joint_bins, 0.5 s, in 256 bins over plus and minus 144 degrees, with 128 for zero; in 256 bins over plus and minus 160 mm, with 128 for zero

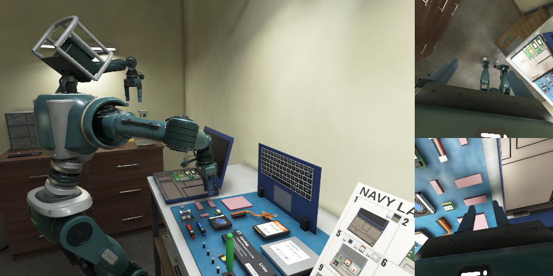R joints 102 88 -121 120 -105 71 -115, 349 -412 62, 10 -5 -99, 51 86 0, 38. L joints 141 37 -124 80 -52 99 -146, 472 250 406, 0 0 -100, 0 -100 0, 110. Torso joints 407. Base. Camera -380 -999 490, 76 62 -21, 63 -78 -1

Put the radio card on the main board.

130 143 127 127 124 127 114 89 128 128 128 128 128 128 128 255 128 128 128 128
